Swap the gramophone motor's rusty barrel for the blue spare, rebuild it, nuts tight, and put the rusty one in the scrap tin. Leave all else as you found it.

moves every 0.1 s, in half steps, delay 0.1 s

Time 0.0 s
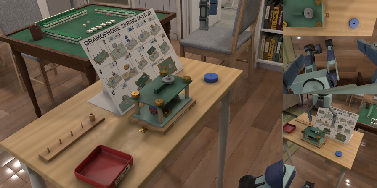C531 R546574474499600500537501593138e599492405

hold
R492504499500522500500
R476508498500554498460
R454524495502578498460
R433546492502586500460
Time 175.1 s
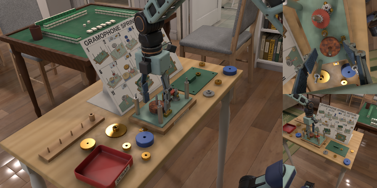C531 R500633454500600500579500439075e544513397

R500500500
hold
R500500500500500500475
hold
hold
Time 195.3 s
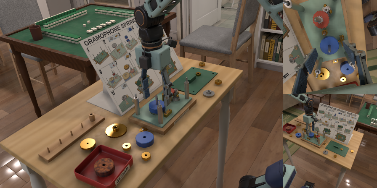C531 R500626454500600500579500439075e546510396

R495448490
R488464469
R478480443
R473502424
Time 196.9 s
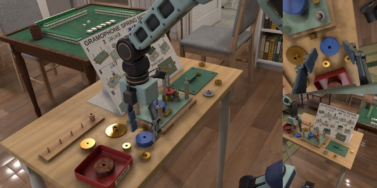C531 R489638422500600500579500439075e544515380

R498502500
R496506498
R496508498
R498510500
R500510502
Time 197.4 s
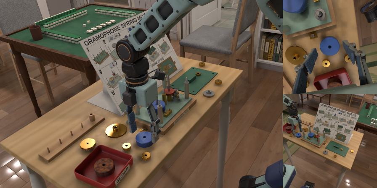C531 R488639422500600500579500439075e543516380

R500510500
R500510500
R502510500
R502510500
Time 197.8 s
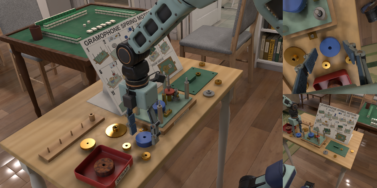C531 R488641422500600500579500439075e542517380

R500510500
hold
hold
hold
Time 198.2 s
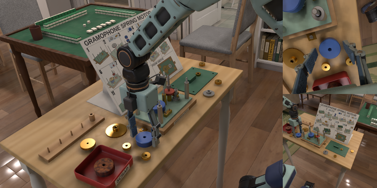C531 R488643422500600500579500439075e541517380

R500500500500500500475
hold
hold
hold
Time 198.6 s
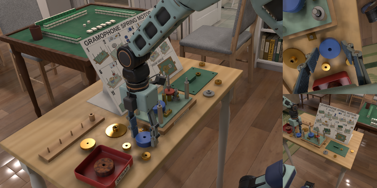C531 R488643422500600500579500439060e541517380

hold
hold
hold
hold
R500478500
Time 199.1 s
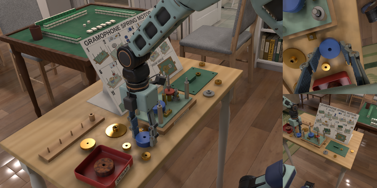C531 R488643422500600500579500439057e541517380

R500450502
R502420506
R505402514
R510396527
